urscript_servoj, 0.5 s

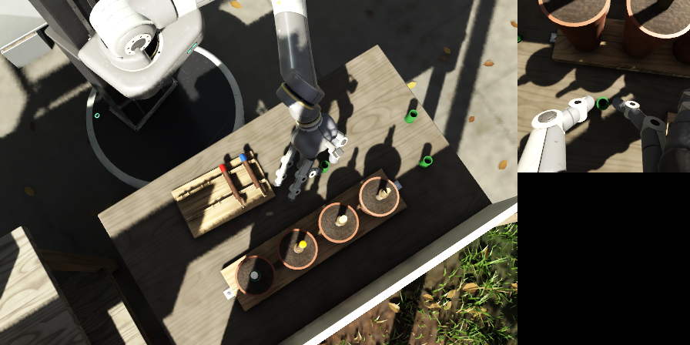R joints -75 96 -100 122 -47 -93 -94, 615 75 57, 45 -12 -89, -26 -97 0, 31, tips 0 -29 176, 30 124 157, 0 26 178, -30 125 157. Torso joints 675. Base. Camera 673 -256 1443, -12 15 -98, 78 62 -1
servoj([-1.3065, 1.6800, -1.7382, 2.1341, -0.8254, -1.6250, -1.6417])
rq_move(203)
set_thumb([0.000, -0.029, 0.176])
set_index([0.030, 0.124, 0.157])
set_middle([0.000, 0.026, 0.178])
set_ring([-0.030, 0.125, 0.157])
set_torso([0.675])
set_base([0.000, 0.000, 0.0000])

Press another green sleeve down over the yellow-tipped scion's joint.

servoj([-1.3149, 1.7003, -1.7052, 2.1398, -0.8023, -1.6009, -1.6500])
rq_move(248)
set_thumb([0.000, -0.020, 0.176])
set_middle([0.000, 0.015, 0.178])
set_ring([-0.030, 0.124, 0.157])
set_base([0.000, 0.000, 0.0001])
